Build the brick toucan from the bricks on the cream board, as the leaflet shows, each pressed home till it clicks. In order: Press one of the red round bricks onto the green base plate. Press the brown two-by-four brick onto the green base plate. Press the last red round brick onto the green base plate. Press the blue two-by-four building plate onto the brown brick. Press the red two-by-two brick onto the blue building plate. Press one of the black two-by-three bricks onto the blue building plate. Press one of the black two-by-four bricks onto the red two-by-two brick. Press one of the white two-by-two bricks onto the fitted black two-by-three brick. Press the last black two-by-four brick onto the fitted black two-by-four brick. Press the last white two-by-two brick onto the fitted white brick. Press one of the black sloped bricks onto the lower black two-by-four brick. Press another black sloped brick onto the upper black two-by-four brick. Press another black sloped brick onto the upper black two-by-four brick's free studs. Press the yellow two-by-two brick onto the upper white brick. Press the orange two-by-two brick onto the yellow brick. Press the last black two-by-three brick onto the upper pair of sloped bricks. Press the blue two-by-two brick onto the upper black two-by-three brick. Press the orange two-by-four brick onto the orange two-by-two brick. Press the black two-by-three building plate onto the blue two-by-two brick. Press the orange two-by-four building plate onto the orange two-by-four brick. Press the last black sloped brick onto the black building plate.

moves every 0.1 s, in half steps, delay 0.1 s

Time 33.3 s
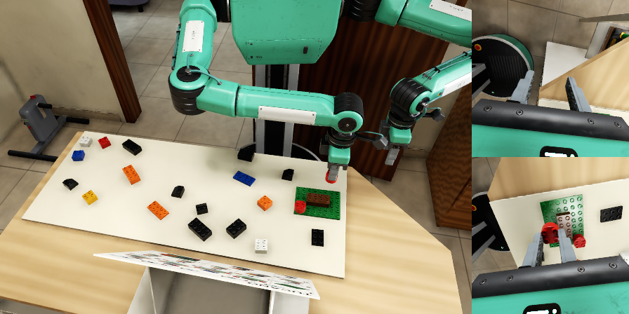C547 R560693408499600501481500402025e472633430 L603699432500600500481500402052e680636481

R501568502499498498500
R497546502
R498522501
hold
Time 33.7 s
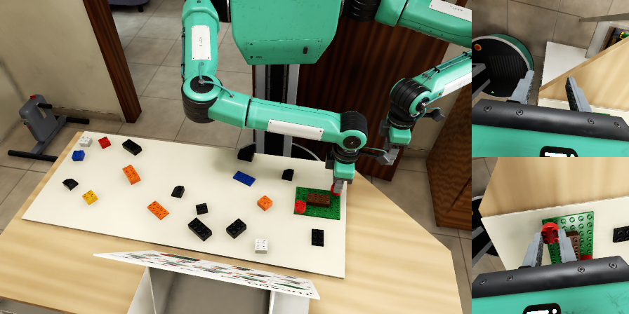C547 R561706408499600500482500402025e473639431 L603699432500600500481500402052e680636481

hold
hold
R497498502
hold
R497498502
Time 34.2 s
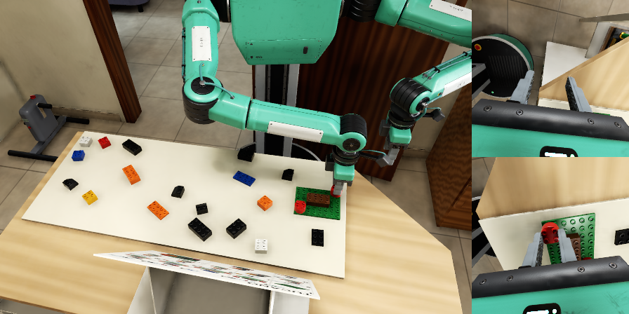C547 R561707408499600500482500402025e473639431 L603699432500600500481500402052e680636481

R492498502 L497498502
hold
hold
hold
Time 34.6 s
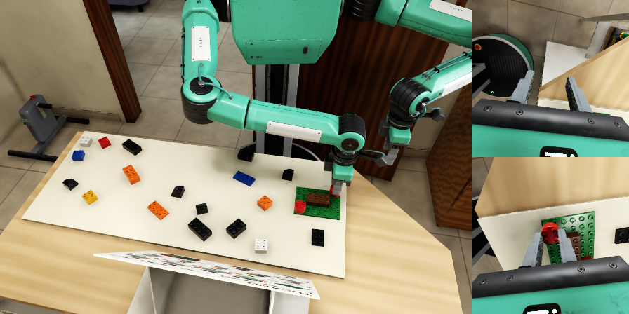C547 R561707408499600500482500402025e472639431 L603699432500600500481500402052e680636481

R498502501
R497504499
R500506500
R503504501
R499502503
